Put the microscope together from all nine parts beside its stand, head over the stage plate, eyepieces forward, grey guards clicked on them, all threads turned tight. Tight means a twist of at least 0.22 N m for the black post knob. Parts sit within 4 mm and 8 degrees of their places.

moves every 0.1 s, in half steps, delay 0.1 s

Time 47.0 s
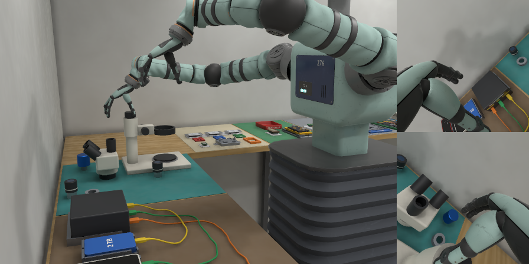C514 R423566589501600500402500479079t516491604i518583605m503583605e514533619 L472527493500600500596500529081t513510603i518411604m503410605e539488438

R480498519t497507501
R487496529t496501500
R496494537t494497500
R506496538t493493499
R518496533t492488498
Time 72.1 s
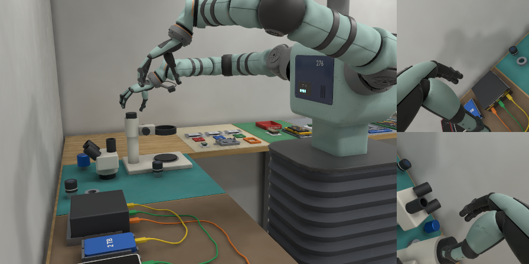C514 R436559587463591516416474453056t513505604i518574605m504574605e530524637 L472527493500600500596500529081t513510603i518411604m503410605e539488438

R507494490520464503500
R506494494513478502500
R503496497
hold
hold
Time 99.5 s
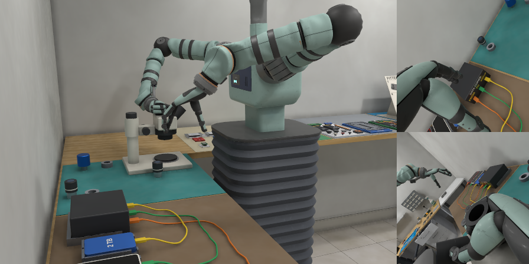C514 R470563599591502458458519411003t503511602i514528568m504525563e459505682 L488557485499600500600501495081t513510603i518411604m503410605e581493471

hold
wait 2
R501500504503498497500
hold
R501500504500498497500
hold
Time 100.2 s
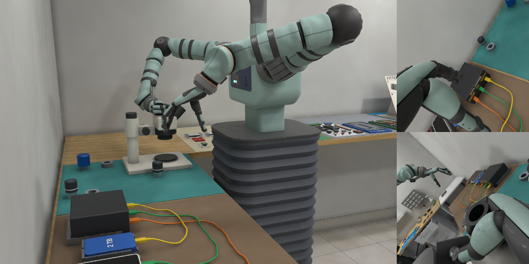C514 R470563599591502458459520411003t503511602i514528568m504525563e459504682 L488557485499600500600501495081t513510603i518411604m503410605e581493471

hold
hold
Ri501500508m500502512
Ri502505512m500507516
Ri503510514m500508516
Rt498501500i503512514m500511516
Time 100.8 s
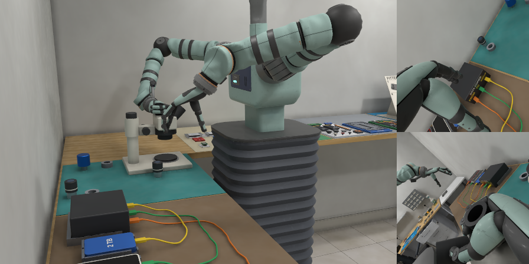C514 R470563599591502459460520411006t503511602i516530576m504528575e459505682 L488557485499600500600501495081t513510603i518411604m503410605e581493471

R506502503497500497500i502514513m500513515
Ri502515512m501515514
Ri501517510m500517512
Ri500514507m500519510
Ri499511506m499520509
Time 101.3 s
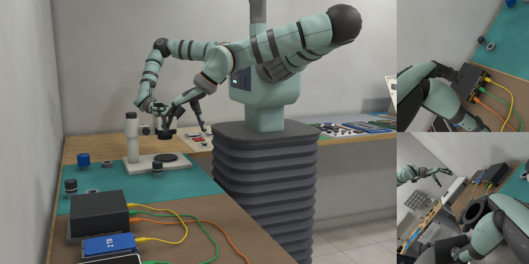C514 R470563599591500459460519410026t501511602i519552595m504549596e459506682 L488557485499600500600501495081t513510603i518411604m503410605e581493471

Ri499507505m499519507
Ri499506504m499515505
Ri500506503
Ri500507503
Ri500506503
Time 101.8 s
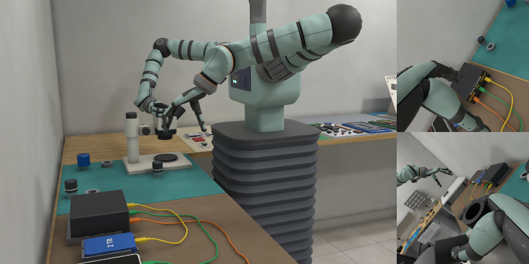C514 R470563599591500459460519410044t501512602i518564602m503572605e459506682 L488557485499600500600501495081t513510603i518411604m503410605e581493471

Ri500506503
Ri500506502
hold
R503498503
R490496510
R474494516
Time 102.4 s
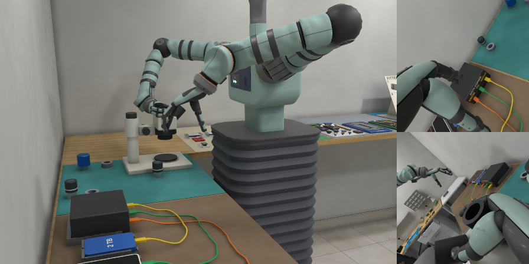C514 R470563600591500459460519410049t500511602i518573606m503573605e459506682 L488557485499600500600501495081t513510603i518411604m503410605e581493471

R463490519
R457486522
R457478522
R458468520
R464466518
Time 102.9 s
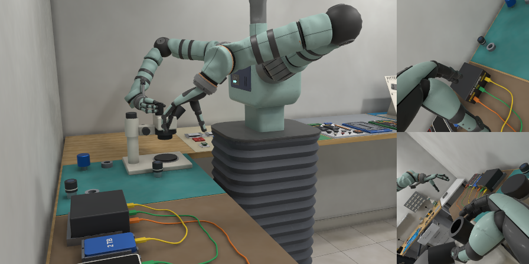C514 R458560605591500459460519410049t500511602i518573606m503573605e459505683 L488557485499600500600501495081t513510603i518411604m503410605e581493471

R474470514
R488480508
hold
R501496501
hold
R501498501
hold
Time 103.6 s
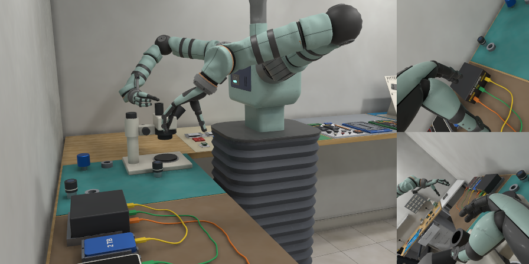C514 R453555607591500459460519410049t500511602i518573606m503573605e460502684 L488557485499600500600501495081t513510603i518411604m503410605e581493471

hold
R501500504
hold
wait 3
Re504518516 Le500502500
Re511536531
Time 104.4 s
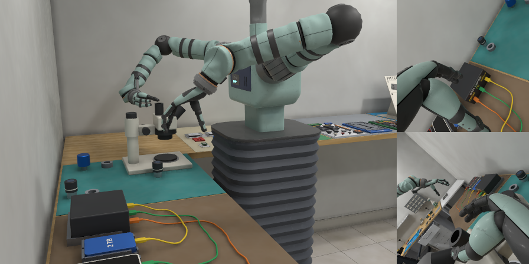C514 R453555607591500459460519410049t500511602i518573606m503573605e460503684 L488557485499600500600501495081t513510603i518411604m503410605e581493471

Re512540533
Re512542530
Re512544527 Lm500501500
R501486501 L493500504t500495501i500505501m500505500
R500464503 L476502506500498500500
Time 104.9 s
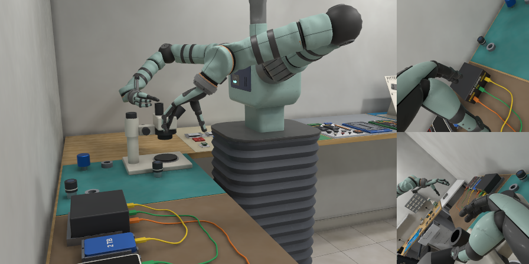C514 R453555608591500459460519410049t500511602i518573606m503573605e463513692 L488557485499600500600501495081t513510603i518411604m503411605e581493471

R503438506500500503500 L456506512500496500500i500505501m500505500
R508414509500500506500 L439510517500494500500t500497500i500501500m500501500
R518404519501500510500 L427512519499494501500t500488501i500507501m500503500
R530404532501500516500 L423514521499494501500t500498500i500502500
R543414548501498524500 L424514522499494501500t500491501i500506501m500504500
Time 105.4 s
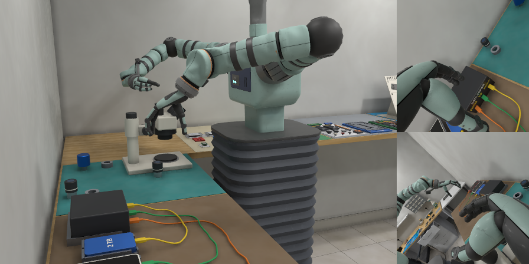C514 R455538610591505459459518411049t500511602i518573606m503573605e469503699 L474560488500600500600500499074t513503605i518417606m503416605e567501467

R555430561501496533500 L430512522499494501500t500504499i500498499m500501500
R565452571502496540500 L447512517499494501500
R570472574502494542500 L469514511
R558486561502494534500 L486510505t500503500e480506502
R534494536502494523500
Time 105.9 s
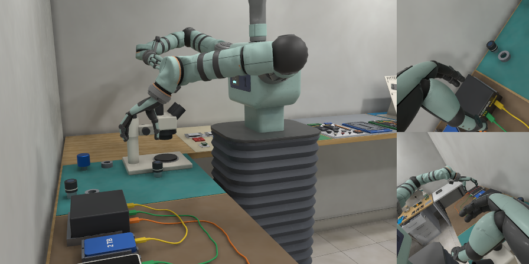C514 R469523626586534461457506410049t500511602i518573606m503573605e492493716 L457565493500600500600500504071t513502604i518419605m504418605e550510467

R516496520501496513500e521508513 L500500500501500501500
R511498517501498510500e518514513
R514500517501498510500e521506510
R517498517501496510500
R518496519501496510500 L503496500
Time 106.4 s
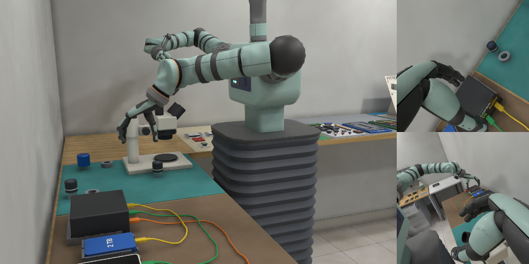C514 R475523633580547464458501409049t500511602i518573606m503573605e501494721 L456566493499600500600500504072t513503605i518418605m504418605e549510467

R517496517501498513500
R516498526502496520500
R516498543503492533500e549470503
R509498550506490541500e552462497
R496498548507488543500e541462491
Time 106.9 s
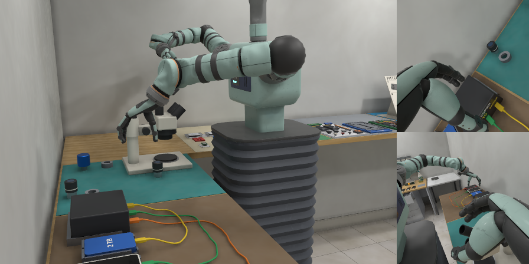C514 R479523641571562468462495407049t500511602i518573606m503573605e511489722 L456566493499600500600501504072t513503605i518418605m504418605e548510467

R478498540507486543500e520462484
R458498532509486541500e502460479
R440500524509486541500e484460471
R425500519510486543500e471460464
R413500516512486541500e461460457
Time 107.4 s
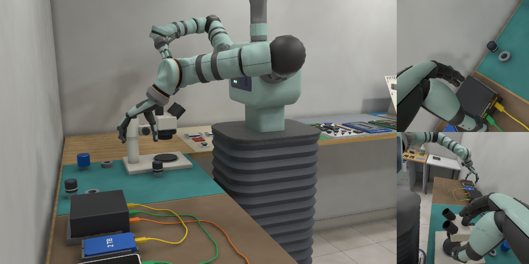C514 R469524652544588481478490403049t500511602i518573606m503573605e515477717 L456566493499600500600501504072t513503605i518418605m504418605e548510467

R408500513513486540500e455462449
R408502510513486540500e455468449 L503498500
R412502509515486539500e456476451
R429506510512488530500e464484460
R452512507507494521500e475492471
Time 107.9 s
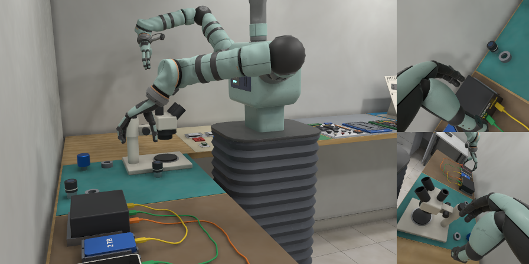C514 R442526656510599496495497400049t500511602i518573606m503573605e504468704 L456566493499600500600501504072t513503605i518418605m504418605e548510467

R474508505504498513500
R493502504
hold
hold
hold
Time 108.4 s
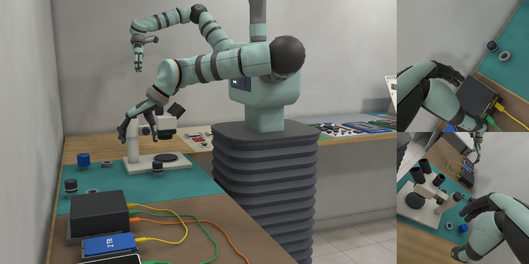C514 R435528657500600500499500400049t501511602i518573606m503573605e500467700 L456566493499600500600501504072t513503605i518418605m504418605e549510467

hold
hold
R504496499 L500498500
L501498499
R503496500
hold
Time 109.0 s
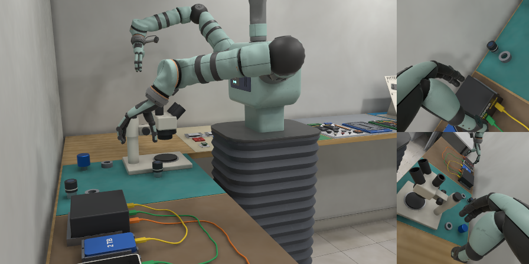C514 R435528657500600500498500400049t501511602i518573606m503573605e500467700 L456566493499600500600501504072t513503605i518418605m504418605e548510467

hold
B500500499
B499501491
B496503478
B493504464
B492506452
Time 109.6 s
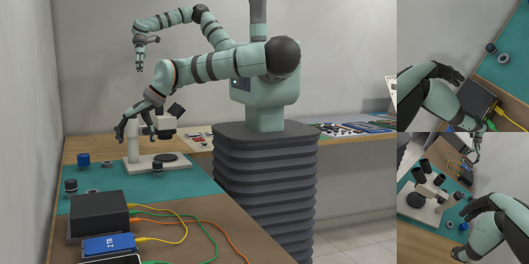C514 R437528660500600500495500400049t500511602i518573606m503573605e504467701 L453566495500600500600500501072t513503605i518418605m504418605e545510467

B490507442
B489508434
B488509430
B488509429
B489509431
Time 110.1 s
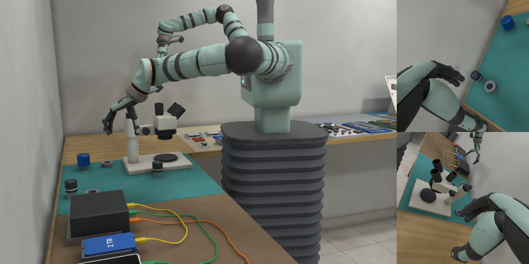C514 R461528683500600500473500404049t500511602i518573606m503573605e535467708 L439566519499600500598501478072t513503605i518418605m504418605e521510470

B490508436
B490507445
L500498500 B492506455
B495504468
B497502483
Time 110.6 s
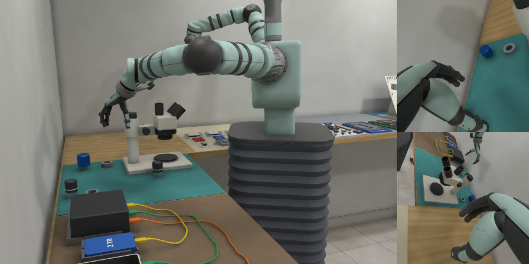C514 R488528700500600500451500413049t501511602i518573606m503573605e566467707 L430566545500600501590501456072t513503605i518418605m504418605e499510479

hold
hold
hold
hold
hold
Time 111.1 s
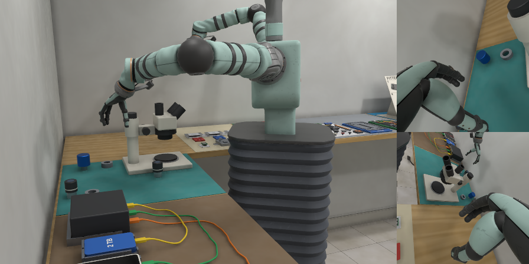C514 R492528701500600500449500414049t501511602i518573606m503573605e570467706 L429566548500600501589500454072t513503605i518418605m504418605e496510480

hold
R501506499e493504496 L501508499e497518500
R500524500e489514491 L500524500e496542498
R500540500e488528490 L500540500e496556498
R500548500e490536493 L500548500e494562497
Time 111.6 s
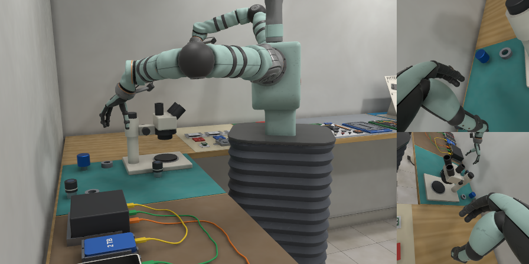C514 R492531701500600500449500414049t501511602i518573606m503573605e569468705 L429569548500600500589501454072t513503605i518418605m504418605e496515480

R500546500e492540497 L501548499e494560497
R503540497500500500500e496540498 L503540500500500500500e494556497
R507534499e499538499 L503532500e494552497
R507524499e500534497 L504522499e496544496
Re502520496 Le499528496
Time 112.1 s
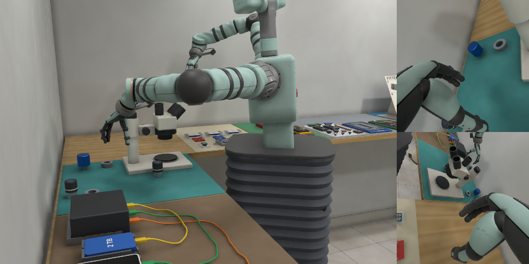C514 R492544701501600500449500414049t501511602i518573606m503573605e568479704 L429582548500600500589500454072t513503605i518418605m504418605e495530479

R504496499 L503496500
hold
hold
hold
L488504514500498500500
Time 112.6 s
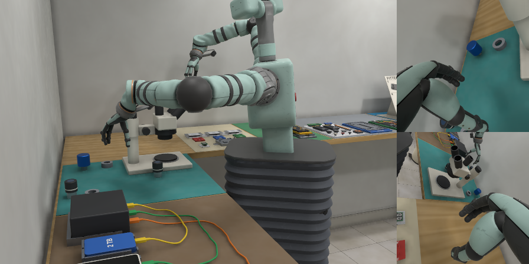C514 R492545701500600500449500414049t501511602i518573606m503573605e569481704 L429583548500600500589500454072t513503605i518418605m504418605e495534478

L472510529
L454514544500496500500
L441518557500492500500
L436520564499492501500
R503498500 L433520566500492503500
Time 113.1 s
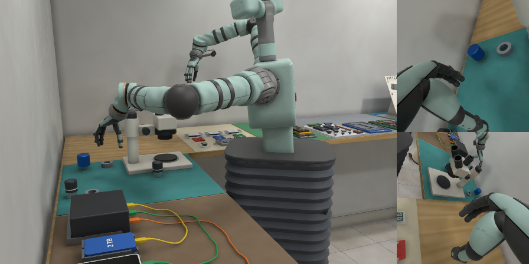C514 R492545701501600500449500414049t501511602i518573606m503573605e568481704 L419587557501600501590500457072t513503605i518418605m504418605e485540488

L433520566500492503500
L433520566500492503500
L433520566500492503500
L433520566500492503500
L436520564500492503500
